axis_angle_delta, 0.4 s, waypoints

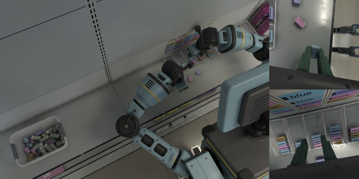R 558 -63 1075, 18 2 -98, 4 -100 -1, 31. L 422 73 1063, -21 -37 -90, -98 14 17, 16. Base. Camera 177 485 2136, 30 -16 -94, -44 -90 1

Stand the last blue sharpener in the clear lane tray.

right position: -5.6 4.6 0.9; rotation: 0.39 -0.37 0.84 28.9
left position: 1.2 0.6 0.6; rotation: -0.03 0.62 0.79 50.5; gripper: 1.2
base: 0.0 0.0 0.0
